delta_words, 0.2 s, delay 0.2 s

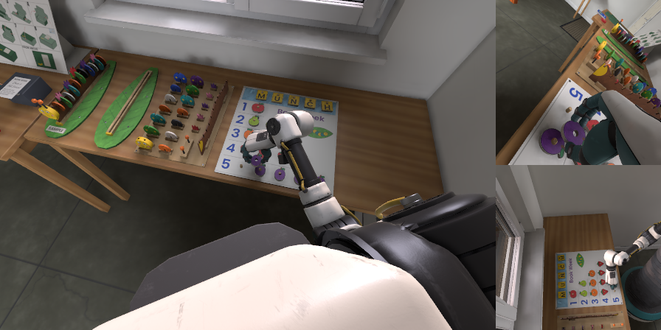R 29 688 409, 0 100 0, -98 0 20, 31, tips 15 22 124, 24 69 126, 6 69 125, -10 43 56, -22 41 51. Base. Camera 1497, 0 87 49, 100 0 0

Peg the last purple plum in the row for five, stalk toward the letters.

R left 39 down 1 near 5 close 15t501516496i499491498m500494498r500499500l501499501 B500500500
